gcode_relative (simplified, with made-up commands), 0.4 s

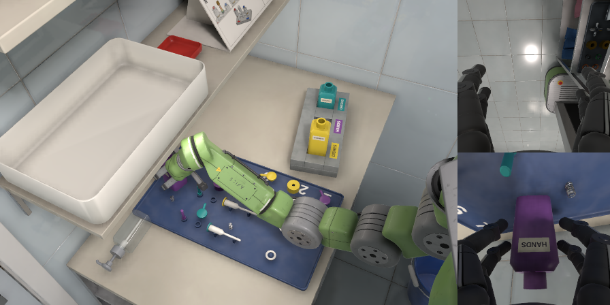R 760 -203 905, 55 -14 -82, 25 97 0, 70, tips 18 -43 146, 18 43 147, -18 43 146, -18 -43 146. L 468 360 809, 0 0 -100, 0 -100 0, 126, tips 18 74 147, 18 -74 147, -18 -74 147, -18 74 147. Base. Camera 189 321 1873, 37 -52 -77, -86 -51 -7

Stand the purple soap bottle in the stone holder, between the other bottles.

T1 G91 G1 X0.0 Y0.0 Z0.0 A0.0 B0.0 C0.0 S52.0
T1 M100 (thumb) 0.0 11.0 0.6
T1 M100 (index) 0.0 -10.4 0.5
T1 M100 (middle) 0.0 -11.0 0.6
T1 M100 (ring) 0.0 11.0 0.6
